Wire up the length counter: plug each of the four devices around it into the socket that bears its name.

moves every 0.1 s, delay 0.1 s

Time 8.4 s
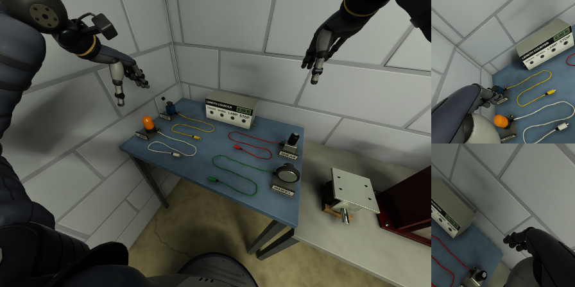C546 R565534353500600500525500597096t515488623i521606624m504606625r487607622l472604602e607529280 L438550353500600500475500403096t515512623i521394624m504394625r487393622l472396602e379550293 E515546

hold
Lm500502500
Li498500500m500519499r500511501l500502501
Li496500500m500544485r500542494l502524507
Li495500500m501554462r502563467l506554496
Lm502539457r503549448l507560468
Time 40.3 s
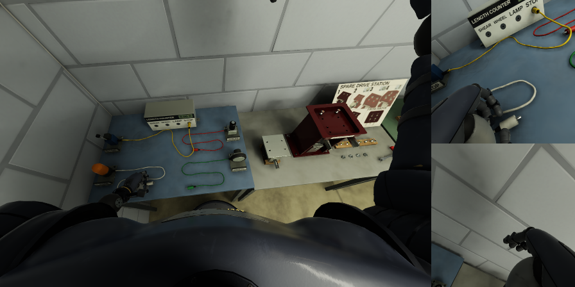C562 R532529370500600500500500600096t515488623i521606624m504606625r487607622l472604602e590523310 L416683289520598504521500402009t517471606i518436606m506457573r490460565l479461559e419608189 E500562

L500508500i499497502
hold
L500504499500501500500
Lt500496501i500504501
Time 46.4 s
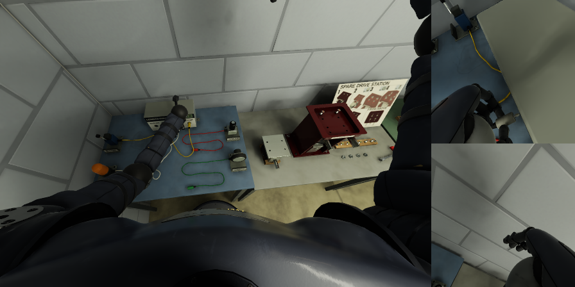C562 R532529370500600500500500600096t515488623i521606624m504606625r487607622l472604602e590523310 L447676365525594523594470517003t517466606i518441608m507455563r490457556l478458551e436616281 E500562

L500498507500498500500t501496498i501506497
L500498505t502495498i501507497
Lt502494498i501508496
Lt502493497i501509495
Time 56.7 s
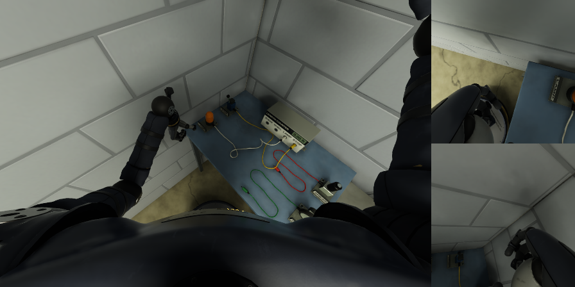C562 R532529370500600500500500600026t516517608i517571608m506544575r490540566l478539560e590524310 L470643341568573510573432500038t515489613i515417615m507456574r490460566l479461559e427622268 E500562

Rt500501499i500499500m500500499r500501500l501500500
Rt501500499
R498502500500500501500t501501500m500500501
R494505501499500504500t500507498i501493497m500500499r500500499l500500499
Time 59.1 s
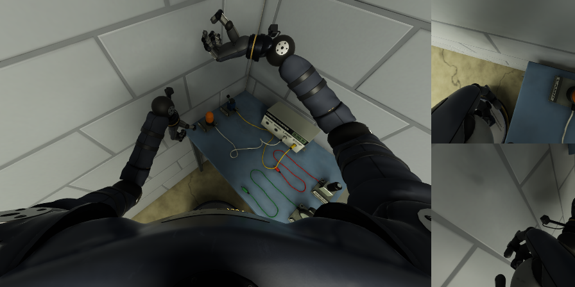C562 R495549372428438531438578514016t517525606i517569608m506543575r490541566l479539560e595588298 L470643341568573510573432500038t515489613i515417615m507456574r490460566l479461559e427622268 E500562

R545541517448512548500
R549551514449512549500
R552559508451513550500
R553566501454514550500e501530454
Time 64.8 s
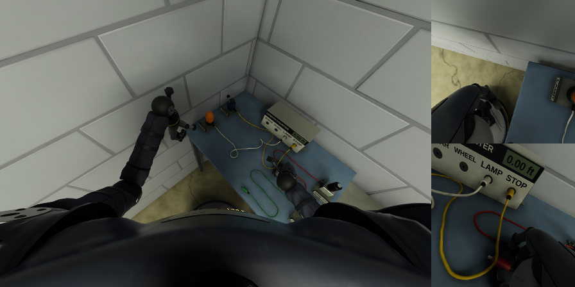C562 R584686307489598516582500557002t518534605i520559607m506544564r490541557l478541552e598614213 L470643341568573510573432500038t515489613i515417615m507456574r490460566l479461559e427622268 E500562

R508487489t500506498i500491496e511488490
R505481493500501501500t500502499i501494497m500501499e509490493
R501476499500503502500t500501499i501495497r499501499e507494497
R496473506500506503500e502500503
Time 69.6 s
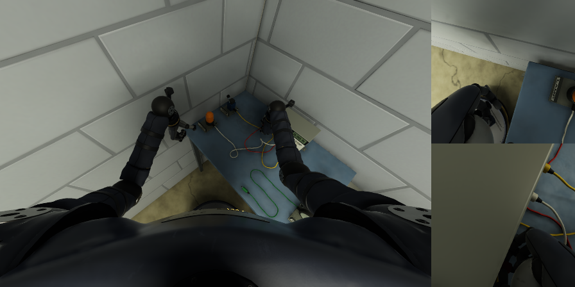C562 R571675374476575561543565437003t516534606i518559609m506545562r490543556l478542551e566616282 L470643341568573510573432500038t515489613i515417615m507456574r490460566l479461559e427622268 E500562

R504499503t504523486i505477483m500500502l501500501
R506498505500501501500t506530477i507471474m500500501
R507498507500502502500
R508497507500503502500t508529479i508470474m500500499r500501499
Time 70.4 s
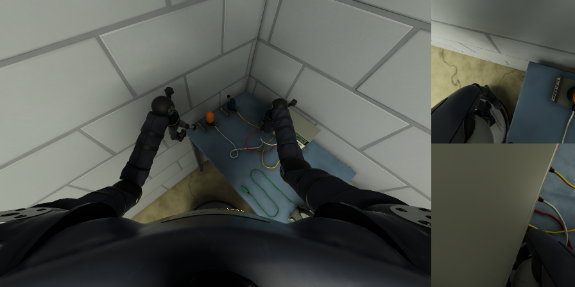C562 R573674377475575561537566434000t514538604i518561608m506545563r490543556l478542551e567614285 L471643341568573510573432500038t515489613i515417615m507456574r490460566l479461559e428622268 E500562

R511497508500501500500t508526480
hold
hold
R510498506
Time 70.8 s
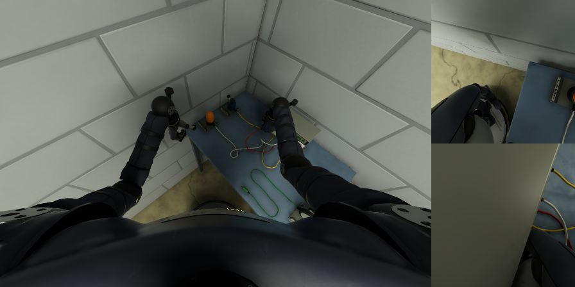C562 R574674377476576561535565433000t513539603i518562608m506545563r490543556l478542551e568613287 L471643341568573510573432500038t515489613i515417615m507456574r490460566l479461559e428622268 E500562

hold
R507499503502498498500
R504500500502495496500
R501501497502494495500
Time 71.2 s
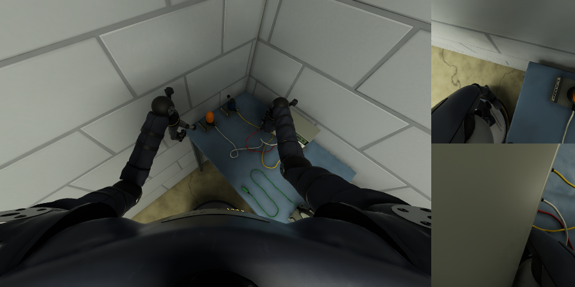C562 R574674377476575561536566433000t513539604i518562608m506545563r490543556l478542551e567613286 L471643341568573510573432500038t515489613i515417615m507456574r490460566l479461559e428622268 E500562

R499502495502494495500
R499502495
R500501496500498499500
R500501496
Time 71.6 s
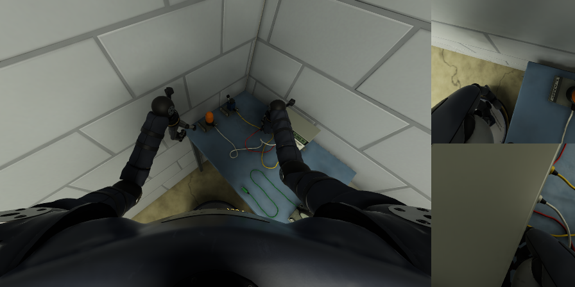C562 R572674376476575562544565438000t515539604i518561608m506545563r490543556l478542551e566616282 L470643340568573510573432500038t515489613i515417615m507456574r490460566l479461559e427622268 E500562

R499501497
Rt505521485i506473482
R500501497t502508496i502489496
R501501498t500499500i500501500
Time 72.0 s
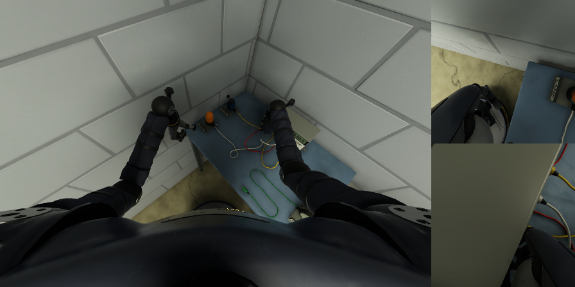C562 R572674376476575561545565438000t515538604i518561608m506545563r490543556l478542551e566616282 L470643341568573510573432500038t515489613i515417615m507456574r490460566l479461559e427622268 E500562

R501500500t500499500i499502500
R501500502t500498500i499504499
R502500502t500497499i499504499
R502499502t501495500i500503499m500499503r500499502l500499501
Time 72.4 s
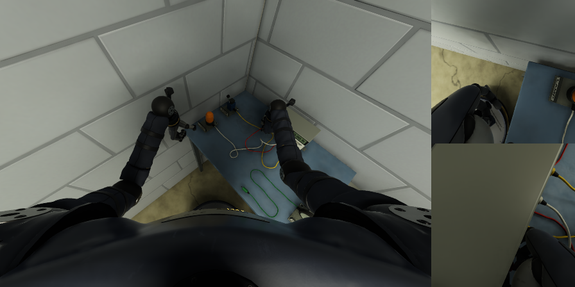C562 R573674376476575561545565438004t514535604i517564609m506545563r490543556l478542551e567615283 L470643341568573510573432500038t515489613i515417615m507456574r490460566l479461559e427622268 E500562

R501497499t502490502i500504499m500500506r500498505l501498505
R500493494500499499500m500500506r500499504l500499504
R500489487500497498500m500500506r500497504l501498504
R499485482500495498500m500499505r500498504l501499504e508510481
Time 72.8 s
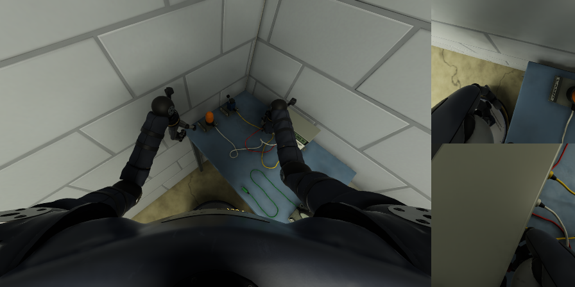C562 R573672374476575561546564439016t516525606i517569607m506544569r490542560l478540555e567616282 L470643341568573510573432500038t515489613i515417615m507456574r490460566l479461559e427622268 E500562

R497482477500492497500t501500500m500499504l501500504e510512476
R495481473500489495500r500500502e510512473
R491482470500486494500r500500502
R489483470500484493500l500500501
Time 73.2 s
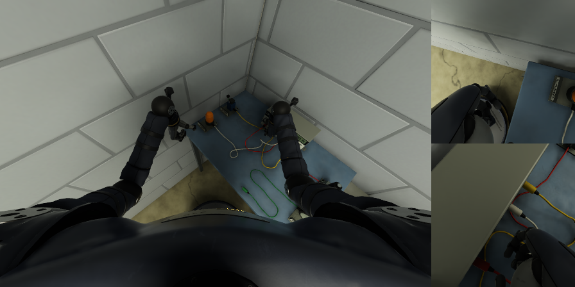C562 R571665364473577558558561446016t517525606i517569607m506543574r490540564l479539559e570621272 L470643341568573510573432500038t515489613i515417615m507456574r490460566l479461559e427622268 E500562

R488484470500484492500r500501501
R488486470500484492500
R488489469500483492500
R487492468499483492500e516502475
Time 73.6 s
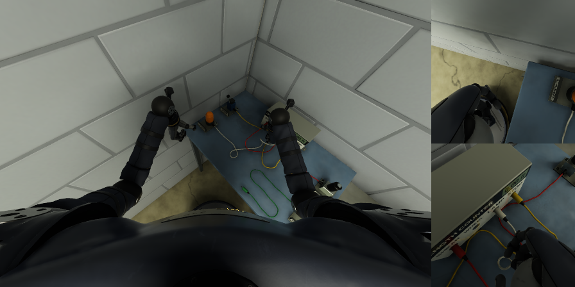C562 R566658350469580550576553462016t517525606i517569607m506543574r490540566l479539560e575624260 L470643341568573510573432500038t515489613i515417615m507456574r490460566l479461559e427622268 E500562

R486495468499483492500e517500475
R486499467500482492500e516500474
R486501466500482492500e516499473
R486502466500483492500e515497475
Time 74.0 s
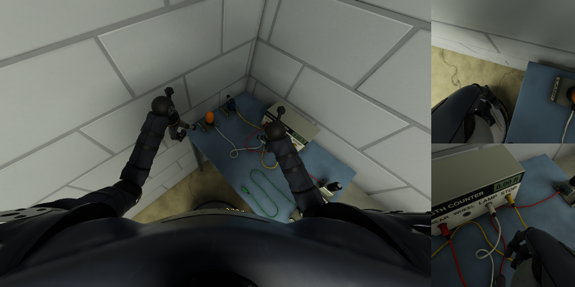C562 R560657336467585542589543483016t517525606i517569607m506543574r490540566l479539560e581625249 L470643341568573510573432500038t515489613i515417615m507456574r490460566l479461559e427622268 E500562

R486502467500484492500e515496477
R486503468499484492500
R486502468499483492500
R486502467500483492500
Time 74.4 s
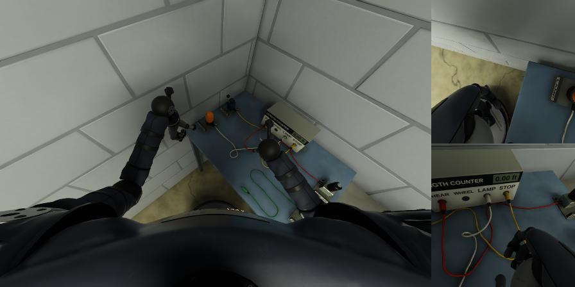C562 R554658321469589533595531506016t517525606i517569607m506543574r490540566l479539560e588623239 L470643341568573510573432500038t515489613i515417615m507456574r490460566l479461559e427622268 E500562

R486502466500483492500
R486502466500483492500e515491484
R486503467500483493500e514491486
R486504468499483493500e512492487
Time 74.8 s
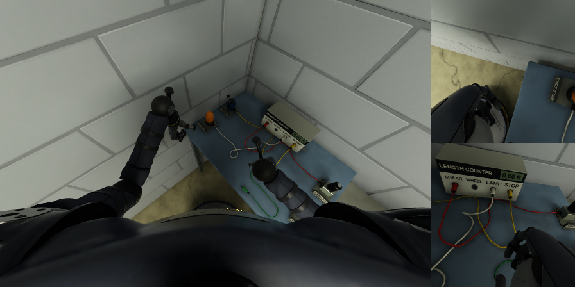C562 R548659306472593526593519530016t517525606i517569607m506543574r490540566l479539560e594620231 L470643341568573510573432500038t515489613i515417615m507456574r490460566l479461559e427622268 E500562

R486508469499483492500e510493488
R486514469500483492500e508493489
R487522471500483492500e507494490
R488528473500483492500e505495492
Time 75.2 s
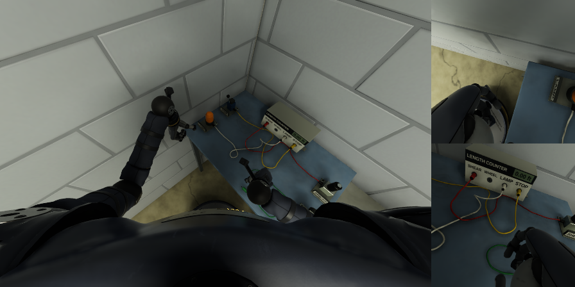C562 R543664292478596519584509553016t517525606i517569607m506543574r490540566l479539560e598617225 L470643341568573510573432500038t515489613i515417615m507456574r490460566l479461559e427622268 E500562

R490529477500485493500e503497495
R492525480500488494500
R494518486500491496500
R496511491499494497500
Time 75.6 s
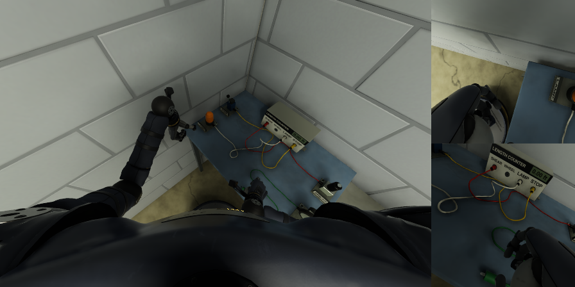C562 R539675283484598515572501569016t517525606i517569607m506543574r490540566l479539560e600616222 L470643341568573510573432500038t515489613i515417615m507456574r490460566l479461559e427622268 E500562

R498505496
hold
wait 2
R500500500
R500503500t500501500i500499500
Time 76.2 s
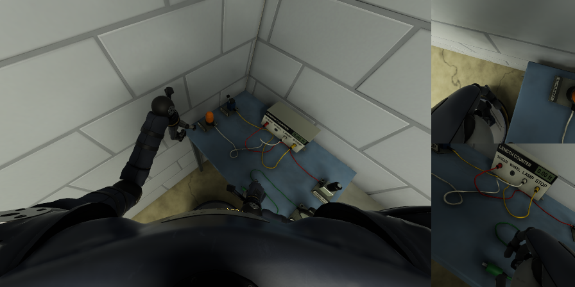C562 R538677281486598514569500572016t517525606i517569607m506543574r490540566l479539560e599616222 L470643341568573510573432500038t515489613i515417615m507456574r490460566l479461559e427622268 E500562

R500509500t500505499i500495499m500500499r500500499l500500498
R499514500t500502500i500498500m500501500r500499500l501500500
R499517501t501506498i501495498m500500498r500500498l500500498
R500516501t500499501i500501501m500500501r500500501l500500501
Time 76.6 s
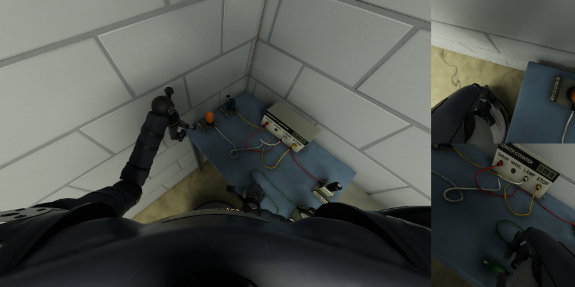C562 R538681281486598513569500572012t517528606i517566607m506543573r490540565l479539559e598616222 L470643341568573510573432500038t515489613i515417615m507456574r490460566l479461559e427622268 E500562

R500512500
R500507500
R500503500
hold
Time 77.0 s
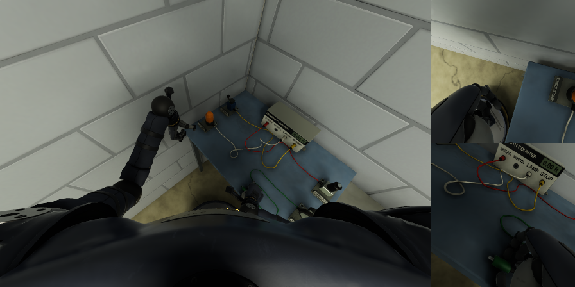C562 R538686282486598514569500572011t517528606i518566607m506543574r490540566l478539560e597617222 L470643341568573510573432500038t515489613i515417615m507456574r490460566l479461559e427622268 E500562

R500503499500500500500t500504501i500496501
hold
Ri500495500
Ri500495500
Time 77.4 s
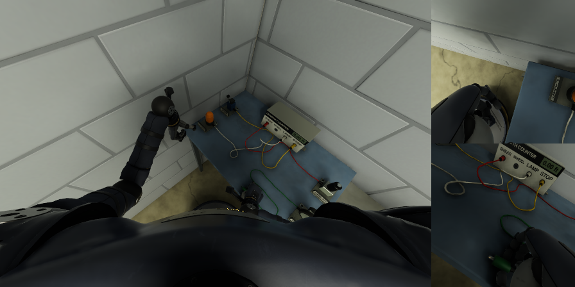C562 R538685282485598514569500572008t517530606i518563608m506543574r490540566l478539560e597617222 L470643341568573510573432500038t515489613i515417615m507456574r490460566l479461559e427622268 E500562

Rt500502500i500495500
Rt500502500i500495500
Rt501500500i500499500
R501503500t501504498i501496498m500500498r500500498l501500498
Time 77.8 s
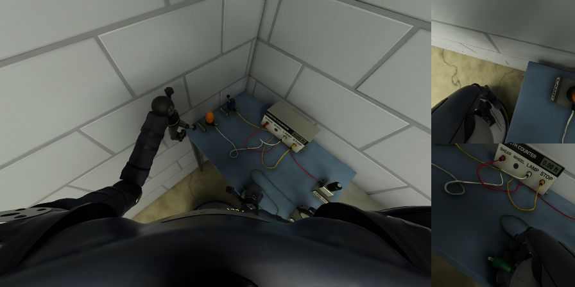C562 R538685282485598514570500572005t517531606i518559608m506543574r490540566l478539560e597617222 L470643341568573510573432500038t515489613i515417615m507456574r490460566l479461559e427622268 E500562

Rt501508497i502493496m500500497r500500497
Rt501509496i502491495m500500497r500500497l501500497
Rt500509497i501490496m500500497r500500497
Rm500500497r500500497l501500497
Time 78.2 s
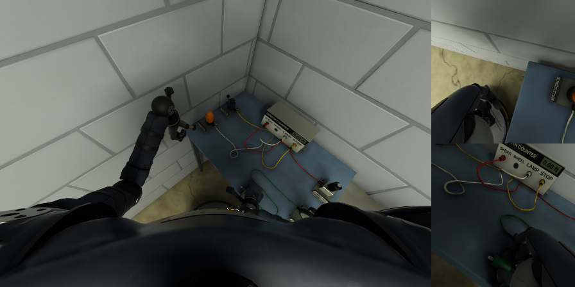C562 R538686282485598514569500572002t518534605i519559606m506543571r490540563l479539557e597617222 L470643341568573510573432500038t515489613i515417615m507456574r490460566l479461559e427622268 E500562

Rm500500497r500500497
hold
Rt501509496m500500497r500501497l500500498
R501501500
R501498500m500500497r500501498l500500498
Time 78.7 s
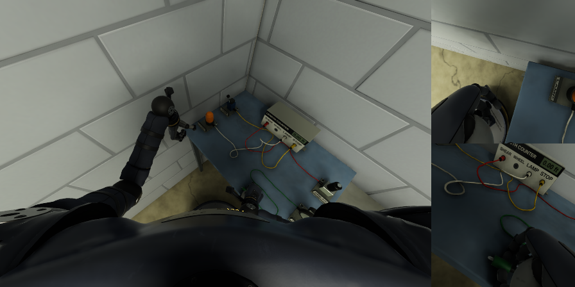C562 R538686282485598514569500572002t518534605i518558607m506543567r490540559l479539554e597617222 L470643341568573510573432500038t515489613i515417615m507456574r490460566l479461559e427622268 E500562

R501491501500502500500e502499502
R502482503500504501500t501507497i502491496m500501498r499501498l500501499e503499502
R503476507500507501500t500504498i501494497l500501499e501500501
R506473511500511502500t500503499i501495498m500501499l500501499e497502500
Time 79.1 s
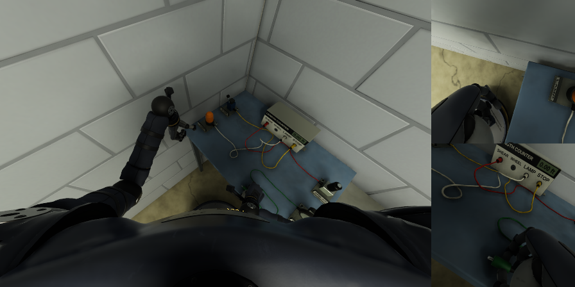C562 R538682282485598514571500570002t518534606i518559608m507544564r490541557l479540552e598617222 L470643341568573510573432500038t515489613i515417615m507456574r490460566l479461559e427622268 E500562

R507472515500515502500m500501499r500502499l500501499e493504501
R508473517500517503500t500503498e489506503
R509474519500518503500l500501500e487508505
R509475520500518503500e485509508
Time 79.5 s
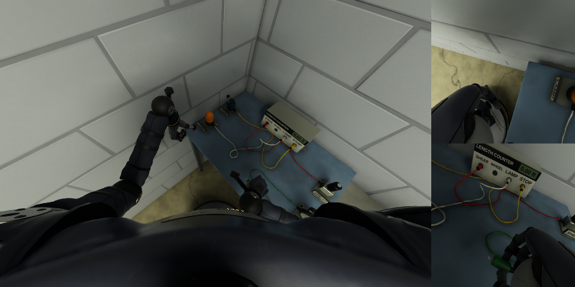C562 R541670288485597517584503554004t518533606i518559608m506545563r490543556l478541551e595618223 L470643341568573510573432500038t515489613i515417615m507456574r490460566l479461559e427622268 E500562

R510478522500518503500
R511484525500518503500
R512491528500518503500
R513496530500518502500
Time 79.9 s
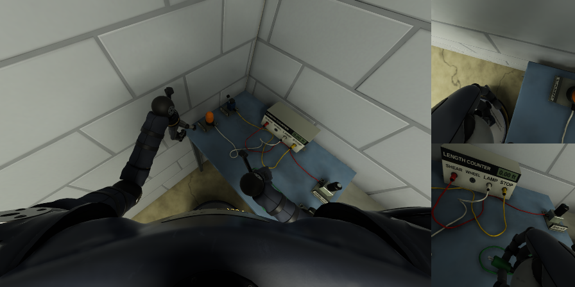C562 R546661298485597521595508530004t518533606i518559608m506545563r490543556l478542551e588622227 L470643341568573510573432500038t515489613i515417615m507456574r490460566l479461559e427622268 E500562

R514499531500519502500
R514500532501519503500e482507524
R514500532501518503500
R514500531500518503500
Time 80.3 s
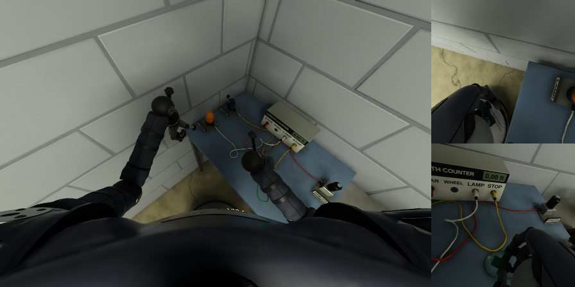C562 R552660311488596525599512502004t518533606i518559608m506545563r490543556l478542551e580626236 L470643341568573510573432500038t515489613i515417615m507456574r490460566l479461559e427622268 E500562

R513500531500518503500
R513500531500518503500
R514500531500518503500
R514501532500519503500e486497532
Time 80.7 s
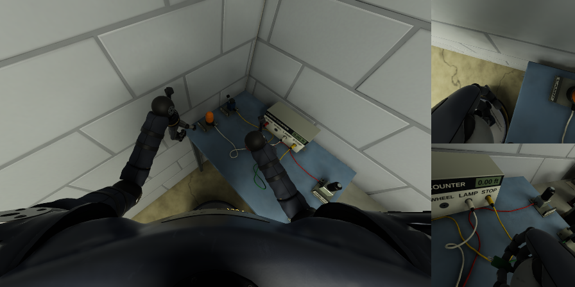C562 R558660325490596528596517476004t518533606i518559608m506545563r490543556l478542551e571627247 L470643341568573510573432500038t515489613i515417615m507456574r490460566l479461559e427622268 E500562

R514505531500519503500e488495532
R514510529500518503500
R514515526501517502500t500504498i501494497
R513521524501518502500t500505497i501493496
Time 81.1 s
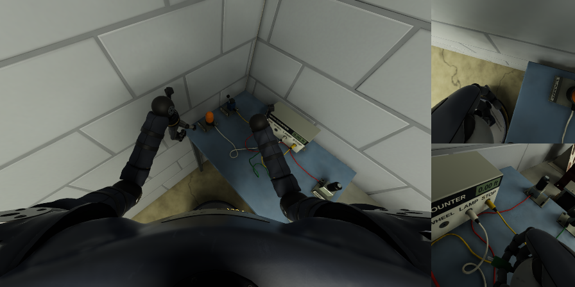C562 R564662338494595530584521450004t518533606i518559608m506545563r490543556l478542551e565626261 L470643341567573510573432500038t515489613i515417615m507456574r490460566l479461559e427622268 E500562

R513523522500517503500t500507496i502492495
R512523520500515503500t500508496i502491495
R509518516501512502500i502490495
R506512510501508501500t501509496
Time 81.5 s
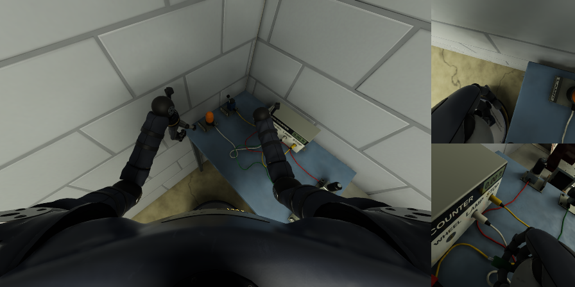C562 R570672348498595531569524431003t518534606i519559607m506545563r490543556l478542551e560622272 L470643341568573510573432500038t515489613i515417615m507456574r490460566l479461559e427622268 E500562

R504506504500504501500
R501502501t501507496i501491495
Rt500504498i500494497
Rt500503499i500495498
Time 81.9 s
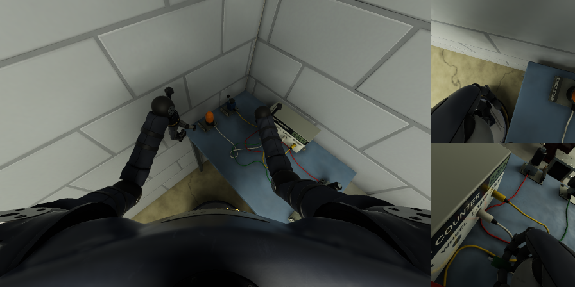C562 R571675351499595531563525426003t518534606i519558608m506545563r490543556l478542551e559620276 L470643341568573510573432500038t515489613i515417615m507456574r490460566l479461559e427622268 E500562

hold
R503500502t500503498
R508499507500501500500i501495497
R513499511
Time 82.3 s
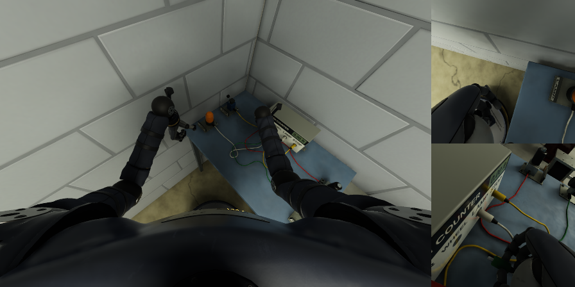C562 R571676351499595531563525426004t518533606i518559608m506545563r490543556l478542551e560620276 L470643341568573510573432500038t515489613i515417615m507456574r490460566l479461559e427622268 E500562

R517499514500501499500
R518500515500502499500
R516499515500502500500
R513499512500502501500
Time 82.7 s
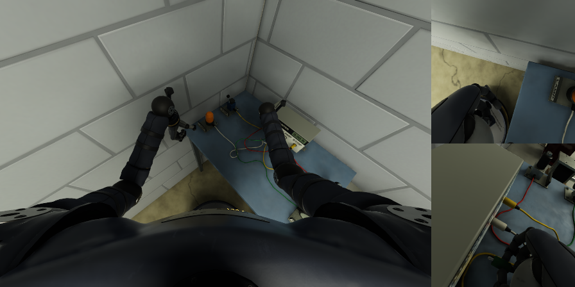C562 R578675357500595531561524425004t518533606i518559608m506545563r490543556l478542551e562616282 L470643341568573510573432500038t515489613i515417615m507456574r490460566l479461559e427622268 E500562

R509499508
R506499505500501500500
R504499504500502500500
R504499503t500504498i501494497
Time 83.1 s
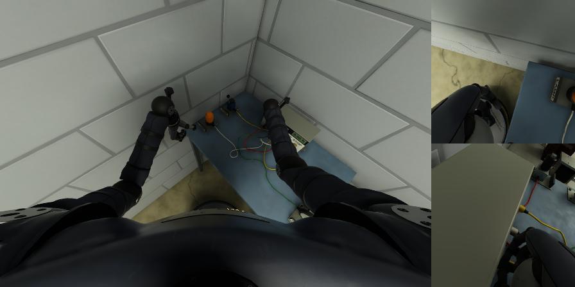C562 R582675361500595531559525423004t517533606i518559608m506545563r490543556l478542551e563613287 L470643341568573510573432500038t515489613i515417615m507456574r490460566l479461559e427622268 E500562

Rt501505497i501492496
R503499502501500500500t502506497i502491496
Rt502507496i502491495
Rt502508496i502490494
